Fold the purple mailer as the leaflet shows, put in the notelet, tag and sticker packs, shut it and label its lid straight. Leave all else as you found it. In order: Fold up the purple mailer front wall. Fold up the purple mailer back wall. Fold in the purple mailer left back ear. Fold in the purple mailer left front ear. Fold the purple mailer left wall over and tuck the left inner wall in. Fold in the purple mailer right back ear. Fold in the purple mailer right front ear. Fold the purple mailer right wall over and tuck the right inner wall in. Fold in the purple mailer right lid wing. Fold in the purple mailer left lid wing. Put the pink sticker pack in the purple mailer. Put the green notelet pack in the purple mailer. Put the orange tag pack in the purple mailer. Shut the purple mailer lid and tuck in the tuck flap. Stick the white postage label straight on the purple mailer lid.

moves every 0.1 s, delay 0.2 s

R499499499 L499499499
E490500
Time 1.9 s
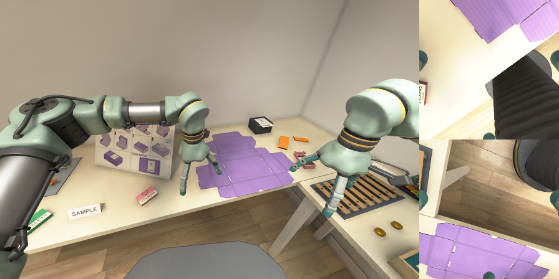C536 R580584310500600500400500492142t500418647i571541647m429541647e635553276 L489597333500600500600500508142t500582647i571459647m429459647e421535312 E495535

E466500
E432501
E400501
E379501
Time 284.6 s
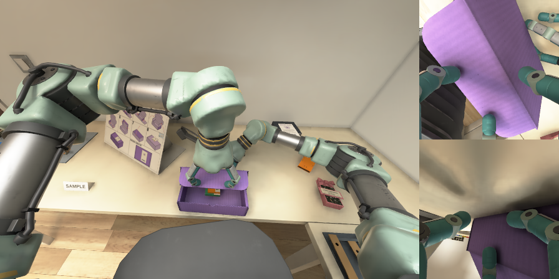C541 R506620342428565474516478404048t500468647i528515646m472517646e601578311 L503583306502599515508485599074t500546647i540478647m461478646e434528312 E493540

L499509495
L499503497501500500500
hold
hold
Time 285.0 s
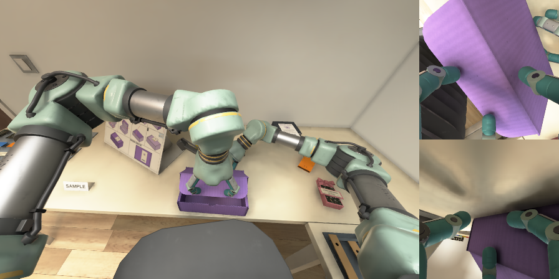C541 R506620342428565474516478404048t500468647i528516646m472517646e601578311 L503587304502599517508483598074t500545647i539477647m461477646e435530312 E493540

Ri501502500 Lm499500500
L499500499
L499506499501500500500
L500512500
Ri501503501 L500517502500501500500
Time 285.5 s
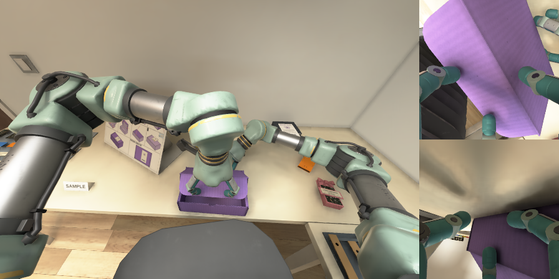C541 R506620342428564474516478404049t500468647i528516646m472517646e601578311 L503588304502599517508483598074t500545647i539477647m461478646e435530312 E493540

L500519505498500500500
L500519509
L500519512i499501500m499500501
Ri500503500 L500519511
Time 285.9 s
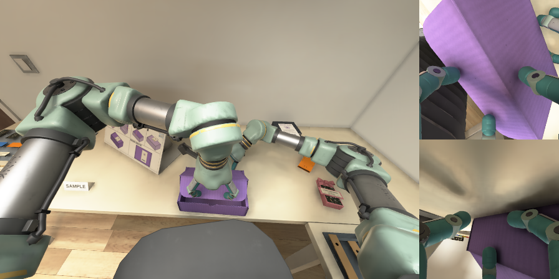C541 R506620343428565474516478404049t500468647i528516647m472517646e601578311 L503593305501599516509484598074t500545647i539477647m461477646e435534314 E493540

L500519508501500500500i499502500m499501501
L500519503504500500500m499502500e501516503
L500517499507500499500m499503500
L500512497i500503500
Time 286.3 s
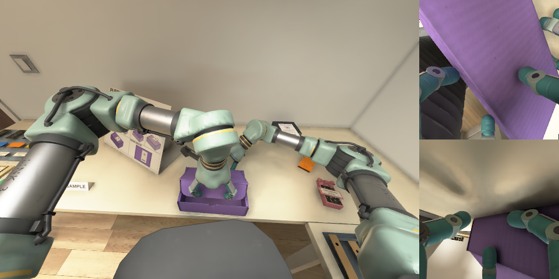C541 R506620343428565474516478404049t500468647i528516647m472517646e601578311 L503599308501599516508484598075t500545647i539476647m461476647e435539314 E493540

L499507498m500504500
Li500504500
L499501500501500500500
Lm500504500
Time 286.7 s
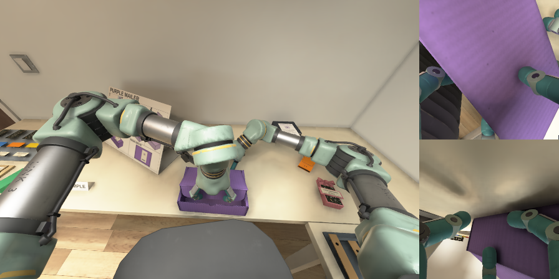C541 R506620343428565474516478404049t500468647i528516647m472517646e601578312 L504602308502598521508479597075t500545646i539476647m461476647e436540315 E493540

Lm500505500
Lt500499500i499504499
Lm500505499
hold
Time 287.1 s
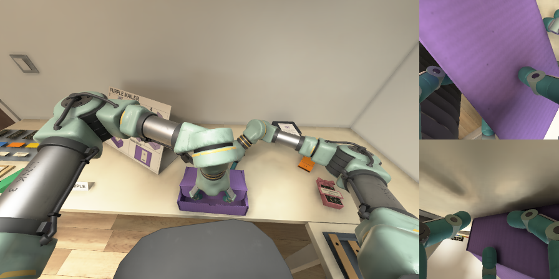C541 R506620343428565474516478404049t500468647i528516647m472517646e601578312 L503602308502598522508478597075t500545646i539477647m461477647e436540315 E493540

Lt500499501i500504500
Ri500504500
L499504497502500500500
L499509493506500499500m500504500
Ri500504501 L499512490
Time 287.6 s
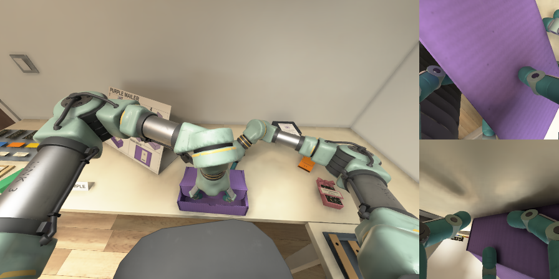C541 R506620343428565474516478404049t500468647i528516647m472517646e601578312 L503602308502597522508478597074t500545647i539478646m461477646e436540315 E493540

L498511488500500500500
L498509489491500501500i499503500
L498507490483500502500t500496500
L498507492479500502500t500493499i493504499m507505499
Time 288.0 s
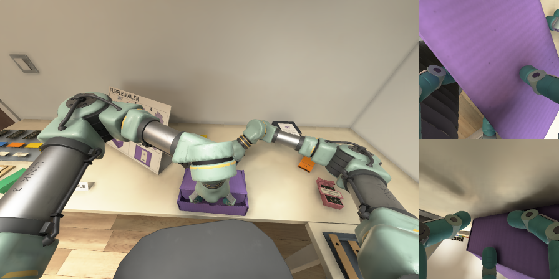C541 R506620343428565474516478404049t500468647i528516647m472517646e601578312 L503605305503596526508474596076t500548647i539478646m461478647e437542315 E493540

Ri500503500 L498510492478500501500t500491499i492504499m509505499
L498510493483500501500t500490498i491504498m509505498
Lt500488498i492505498m508505498
Ri500501499 L499501496494500500500t500489499m506504499
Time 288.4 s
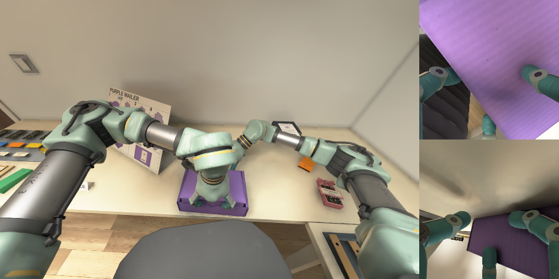C541 R506620342428564473516478404050t500468647i528518647m472517646e601578311 L503608303501600508509492599070t500549647i534479646m465479646e435548316 E493540

Ri500500499 L499494497t500492499i496503499m505503499
L499489497498500500500t500496500i499501500m501501500
Ri500499500 L499485498t500508501i511494502m489494502
Ri500498500 L499486498m488493502
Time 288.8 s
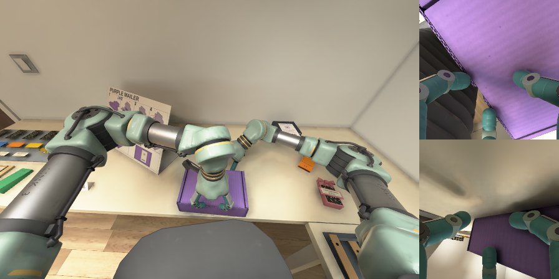C541 R506620342428564474516478404049t500468647i528518646m472517646e601578311 L503608302501600501508499600050t500536645i527484644m473484644e434548315 E493540

hold
hold
hold
hold
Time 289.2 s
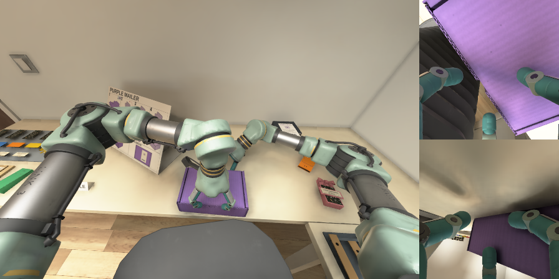C541 R506620342428564474516478404049t500468647i528517646m472517646e601578311 L503605302500600500509500600072t500545646i538478646m462478646e434546315 E493540

R500498500 L499499498501500500500
R501498505 L499501496506500499500
R502497511 L499504493512501499500
R503497516 L499508490518501499500
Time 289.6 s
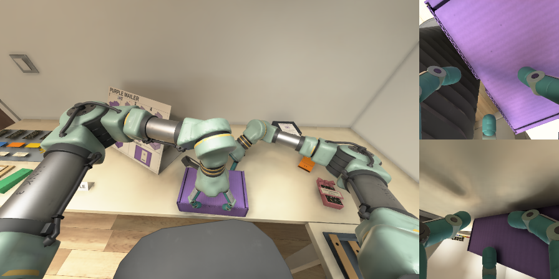C541 R507620343428564474515478404049t500468647i528517646m472517646e601578311 L503605302501600501508498600073t500545646i538478646m461478646e434546315 E493540

R504497519 L498510489521501499500
R504496520500501500500 L498514491523501498500
R505495520 L499514495522501498500
R510490517 L500511501516500498500
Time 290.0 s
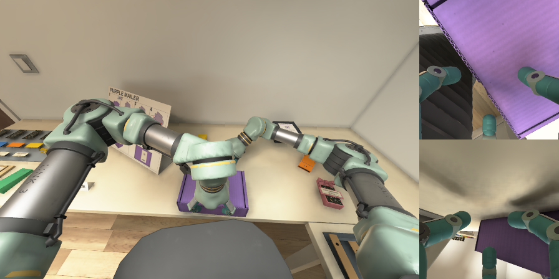C541 R508619349428564474515478404049t500468647i528517646m472517646e599577313 L502608300502598522509478597073t500545646i538478646m461478646e438544315 E493540

R515484513 L500506508
R521477508 L500502512504500499500
R524473504 L500500515
R526470500 L501500515
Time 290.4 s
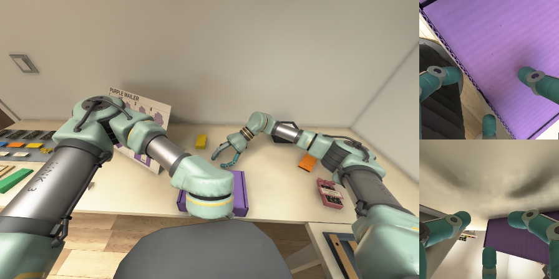C541 R512616353428564474515478404049t500468647i528517646m472517646e599574314 L503611302503594535509465593073t500545646i538478646m461478646e442543316 E493540

R526470499 L501499516
R526469499 L501499516
R526470499 L500499515
R524472499 L500499510i501500501
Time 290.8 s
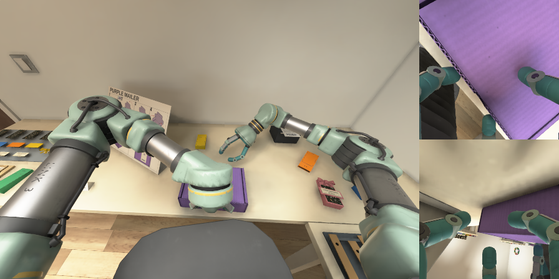C541 R520607354428564474515478404049t500468647i528517646m472517646e604569312 L503611307504594535509465593074t500545646i539477646m461477646e439543316 E493540

R520477498
R513483498
L499499500
R502495499
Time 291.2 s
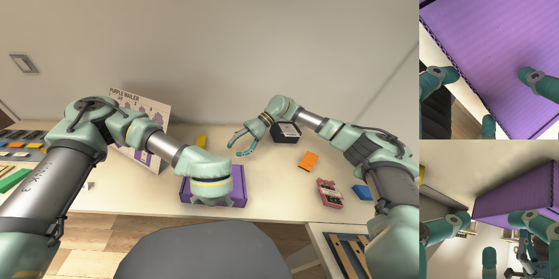C541 R527600354428564474515478404049t500468647i528517646m472517646e608565310 L503611309504594535509465593074t500545646i539477647m461477646e438543315 E493540

hold
hold
Li499501499
R501497499 L499498498m500501501
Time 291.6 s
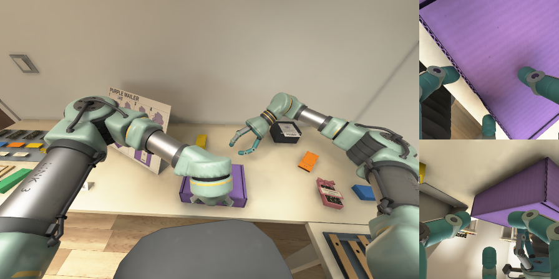C541 R528599354428564474515478404049t500468647i528517646m472517646e608564309 L503611310504594535509465593074t500545646i539477647m461477646e438543315 E493540

R507491500 L499493494
R515483502 L497486491
R520478503 L494473491
R521477503 L490463494m500500499
R515482503 L489461497
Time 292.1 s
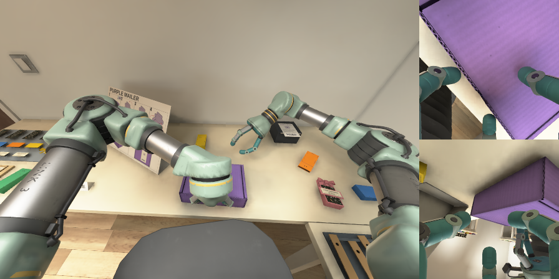C541 R531596354428564474515478404049t500468647i528517646m472517646e609562309 L503609308504594535509465593073t500545646i538478646m461478647e438541315 E493540

L489466498
R503495500 L493477499
L496487499
hold
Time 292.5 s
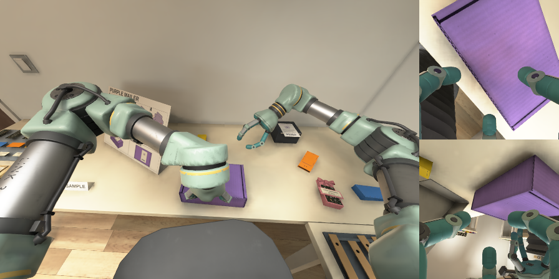C541 R535591356428564474515478404049t500468647i528517646m472517646e610560308 L500598308504593535509464593073t500545646i538478646m461478646e434533313 E493540

hold
hold
hold
B500501499
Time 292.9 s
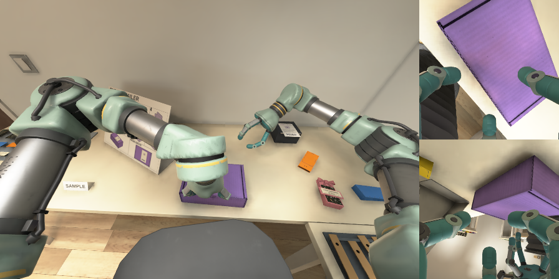C541 R536591356428564474515478404049t500468647i528517646m472517646e610560308 L499596308504593535509464593073t500545646i538478646m461478646e433532313 E493540

B501509493
B503524482
B505539471
B506550463
B506554460
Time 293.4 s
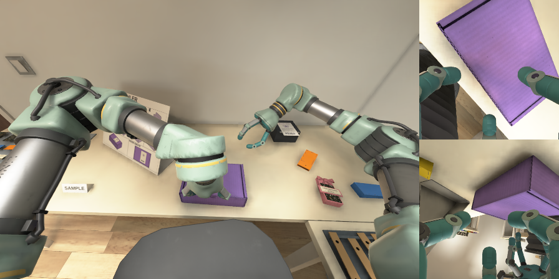C541 R534591356428564474515478404049t500468647i528517646m472517646e606560307 L498596307503594535509465593073t500545646i538478646m461478646e428532313 E493540

B506551462
B505541469
B503526480
hold
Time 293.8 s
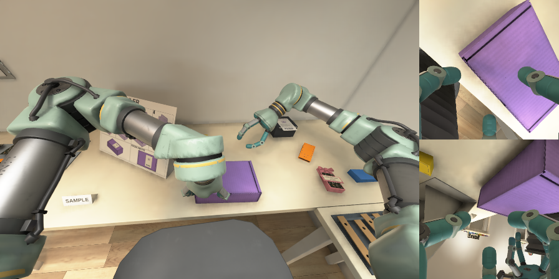C541 R536591356428565474515478404049t500468647i528517646m472517646e611560308 L500596308504593535509464593073t500545646i538478646m461478646e434532314 E493540

hold
hold
hold
hold
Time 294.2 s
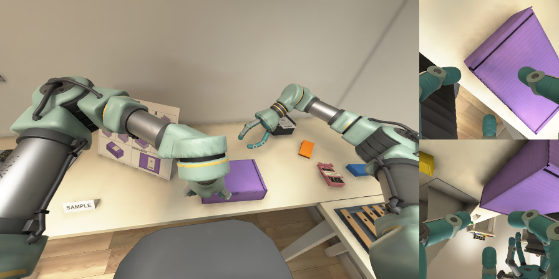C541 R536591356428564474515478404049t500468647i528517646m472517646e611560308 L500596307504594535509465593073t500545646i538478646m461478646e434532313 E493540

hold
hold
hold
hold
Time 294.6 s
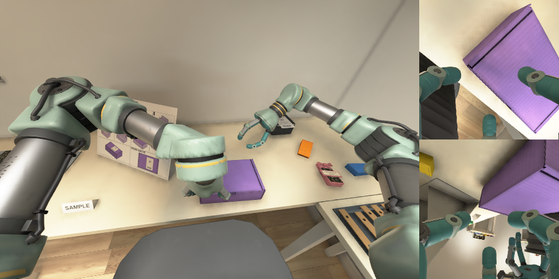C541 R535591356428564474515478404049t500468647i528517646m472517646e611560308 L499596308504593535509464593073t500545646i538478646m461478646e433532313 E493540

hold
hold
hold
R508499502506498498500t500501500 L492494499499498499500t500494500i495503500m505502500
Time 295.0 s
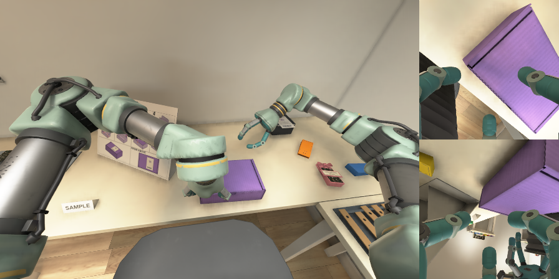C541 R536591356428564474515478404049t500468647i528517646m472517646e610560308 L499596308504593535509465593073t500545646i538478646m461478646e433532313 E493540

R518501506512496497500t500507498i492495498m508495498 L486490500498495499500t500488500i490506500m510506500
R527502510518494495500t500502500i498499500m502498500 L482489502496489498500t500488500m510506500
R531502511521492494500t500508498i490494497m510494497 L481491504495484498500t500488500i490506500m510506500
R533502512523492493500t500498501i502501501m498501501 L481494506493480497500t500497499i496502499m504502499
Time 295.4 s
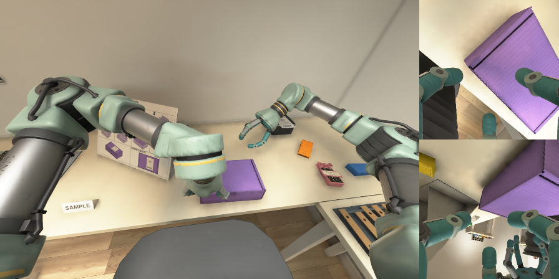C541 R539592357430567477517484403041t500471646i525515646m475515646e612559307 L497595308503594534506466594059t500537647i532481646m467481646e430532312 E493540

R533503512524491493500 L481496507493478497500t500486495i482510493m518510493
R532504512525491493500 L481497507492478497500t500497500i497502500m504502500
R532503512525491493500 L481497506492478497500t500489497i488507496m513507496
R531502511525491493500 L481497506492478497500t500504503i505497504m495497504
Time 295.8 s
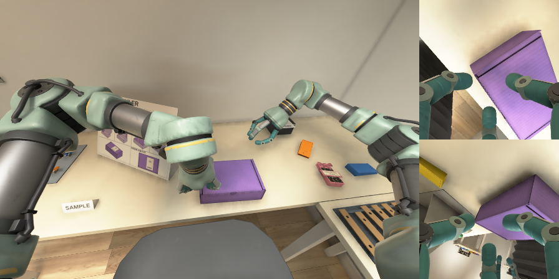C541 R549593361436576488525506403041t500471646i525514646m475514646e616556303 L492593310500596528486472595031t500525644i520489643m480488643e424534311 E493540

R530502511524492493500 L482497506492478497500
R530503511524492493500 L482497507493478497500
R529503510524492493500 L482497507493478497500i503498501m497498501
R529503510525491493500 L481497507493477496500
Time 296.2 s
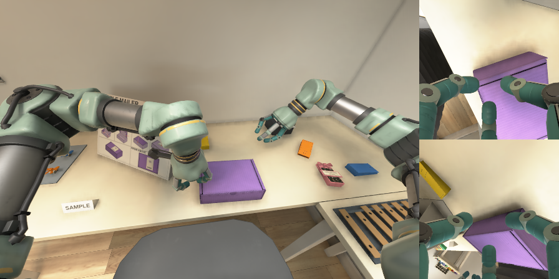C541 R559595366443582504535529411043t500470647i526515646m474515646e621556298 L486593312497598519463482591035t500526646i522488646m478487646e418536310 E493540

R529503510525491493500 L481497506492477496500
R529503510525491493500 L481497507492478496500
R529503510524492493500 L481497507492478497500
R529503510524492493500 L482497506493479497500
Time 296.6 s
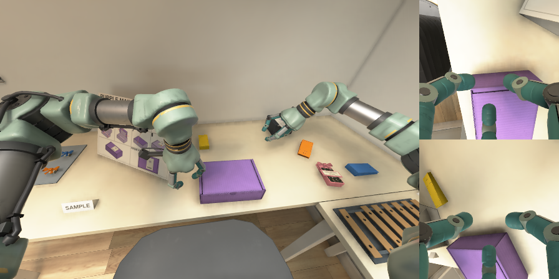C541 R569596370448583520546547425043t500470647i526515646m474515646e626557292 L481592314498599510441490580038t500527647i523486647m476486647e411540309 E493540

R529503510524491493500 L483497506493481497500
R529503510525491493500 L488497504495486498500
R530503510525491493500
R530504510525492493500
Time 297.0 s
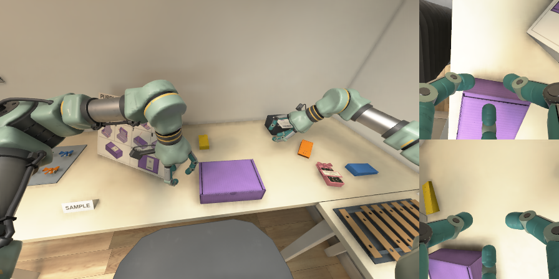C541 R578598374451579537556561443043t500470647i526515646m474515646e631559285 L475591316500600502425499566038t500527647i523486647m476486647e406542307 E493540

R531504511524492493500
R531504511524492493500 L499499499
R532504512524491493500
R532504512525491494500
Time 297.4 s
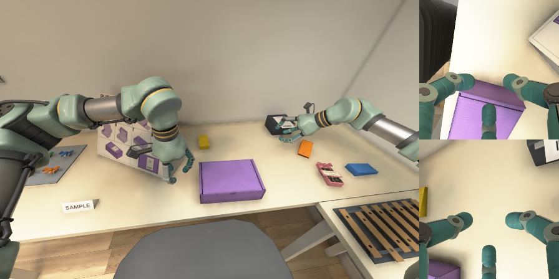C541 R588599378453571552565568466043t500470647i526515646m474515646e635561278 L474591317500600500422500562038t500527647i523486647m476486647e406542307 E493540

R533505512525491494500
R534505513525492494500
R535506514524492493500
R532511519522493493500
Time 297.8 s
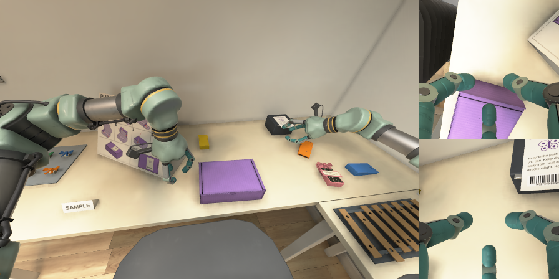C541 R598601382451559564572569491043t500470647i526515646m474515646e636564274 L474591317500600500422500562038t500527647i523486647m476486647e406542307 E493540

R526516524518494494500
R516519526513496496500
R507518524507498498500
R501513516
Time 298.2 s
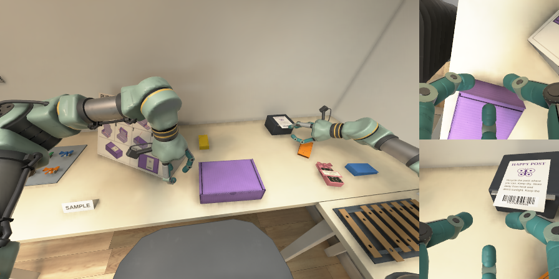C541 R607604389449547572576564511043t500470647i526515646m474515646e634570277 L474591317500600500422500562038t500527647i523486647m476486647e405542307 E493540

hold
hold
hold
hold
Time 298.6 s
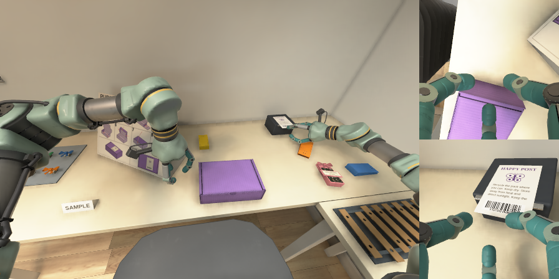C541 R609609394449545573577563515043t500470647i526515646m474515646e631573280 L474591317500600500422500562038t500527647i523486647m476486647e405542306 E493540

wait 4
R499497499
R499497499
hold
hold
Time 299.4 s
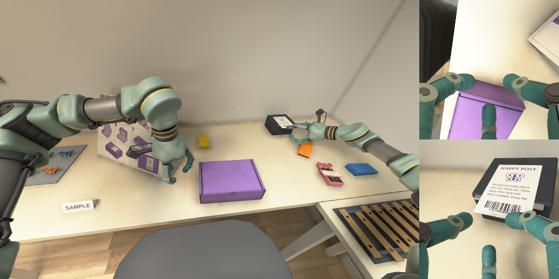C541 R609609394449545574577563515043t500470647i526515646m474515646e631573281 L474591317500600500422500562038t500527647i523486647m476486647e405542307 E493540

R500498504500498500500t500504500i497498500m503498500
R501498509500496500500t500505500i496498500m504498500
R501497513t500505500i496498500m504498500
R500497514500497500500t500505500i496498500m504498500
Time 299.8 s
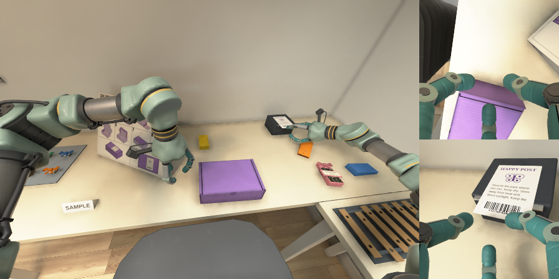C541 R609609395448545573576563516038t500473647i524514646m476514646e630574282 L474591317500600500422500562038t500527647i523486647m476486647e405542307 E493540

R499497512t500505500i496498500m504498500
R498498511t500505500i496497500m504498500
R497498510t500505500i496497500m504498500
R497498510t500505500i496498500m504498500
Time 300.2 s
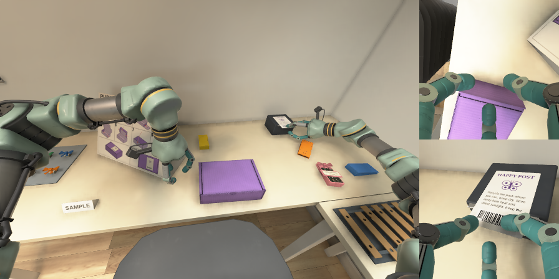C541 R609608399446545571576563518028t500479647i519511646m480511647e626574288 L474591317500600500422500562038t500527647i523486647m476486647e406542306 E493540

Rt500505500i496498500m504497500
Rt500505500i496498500m504497500
Rt500505500i496498500m504497500
Rt500505500i495498500m504498500
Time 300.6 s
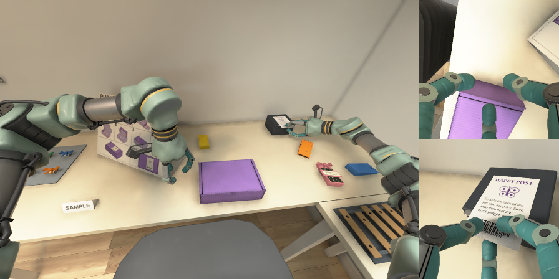C541 R609608402446545571576563518017t500485647i515508647m485509647e624575292 L474591317500600500422500562038t500527647i523486647m476486647e406542306 E493540

Rt500505500i495498500m505498500
Rt500505500i494498500m505498500
Rt500505500i494498500m505497500
Rt500505500i493498499m500500499
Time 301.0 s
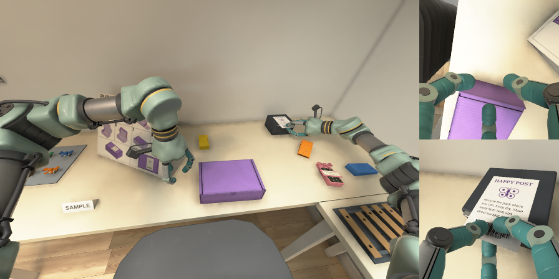C541 R609608403446545571576563518007t500491647i513505647m489507647e624575292 L474591317500600500422500562038t500527647i523486647m476486647e406542307 E493540

Rt500503500i492498499
Rt500502498i494499497m505497497
R499498499t500506496i489497494m511493495
R499493499t500510494i484494490m516490492
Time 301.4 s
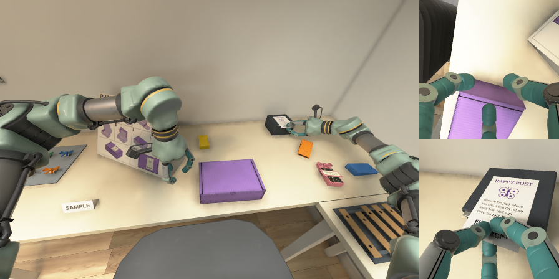C541 R609608403446545571576563518003t500495647i510503648m489507647e624575292 L474591317500600500422500562038t500527647i523486647m476486647e406542307 E493540

R499487499
R499480498t500510494i484494491m515491491
R499475497t500510494
R500467493
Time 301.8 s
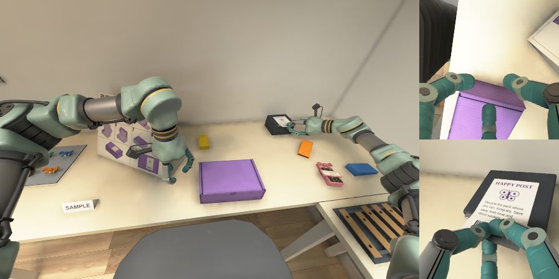C541 R609606403446545571576563518000t500495646i508503647m492505646e624573292 L474591317500600500422500562038t500527647i523486647m476486647e406542306 E493540

R499462490t500509495i487494492m511492493
R494459487500499500500t500506497i490496494m509494495
R484459484499498500500
R468466481497496500500e510482490
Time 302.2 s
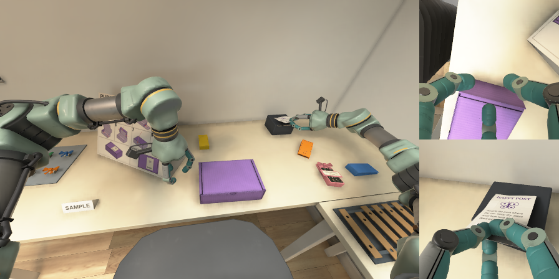C541 R609596401446545571576563518000t500495646i508503647m493505646e627569289 L474591317500600500422500562038t500527647i523486647m476486647e405542307 E493540

R452475478495494500500e508483492
R440483477494493499500
R435487476493492499500
R432490476493492500500
